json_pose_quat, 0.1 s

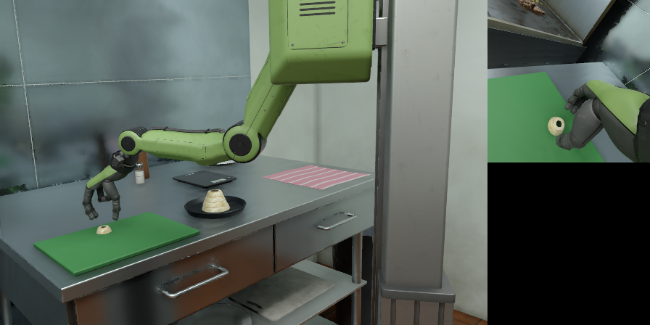R 621 -182 60, -1 0 -100, 100 -7 -1, 50, tips 15 14 125, 24 79 125, 7 79 126, -10 40 66. Base. Camera 0 820 411, 23 -95 -20, -97 -22 -3
{"arm": {"position": [0.621, -0.182, 0.060], "rotation": [0.001, -0.731, -0.682, 0.003], "gripper": 0.050, "thumb": [0.015, 0.014, 0.125], "index": [0.024, 0.079, 0.125], "middle": [0.007, 0.079, 0.126], "ring": [-0.010, 0.040, 0.066]}, "base": [0.000, 0.000, 0.000]}

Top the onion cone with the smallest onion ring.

{"arm": {"position": [0.625, -0.177, 0.056], "rotation": [-0.003, -0.728, -0.686, -0.001], "thumb": [0.015, 0.013, 0.125]}}
